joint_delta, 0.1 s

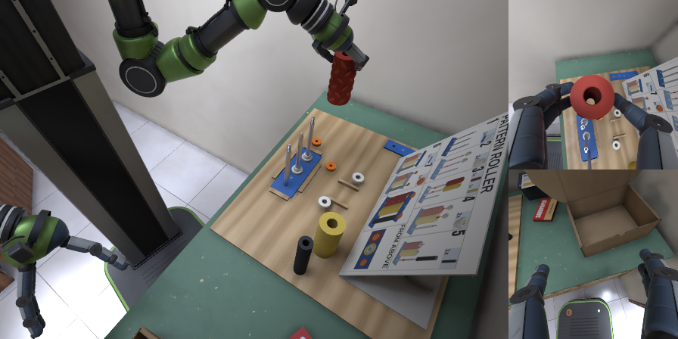R joints -2 -41 129 50 -55 57, 359 -144 179, 70 0 -71, 1 -100 0, 126, tips 0 -75 146, 12 74 147, -12 74 147. L joints 41 -9 137 5 -73 122, 366 539 323, 4 64 -77, 100 -5 0, 50, tips 0 33 144, 12 -34 146, -12 -35 146. Torso joints 802. Base. Camera 678 -9 687, -48 40 -78, 67 74 -4

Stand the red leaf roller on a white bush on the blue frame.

R501500500501499499500 L407451547344493655485t500476493i500521495m500521495 B500500500
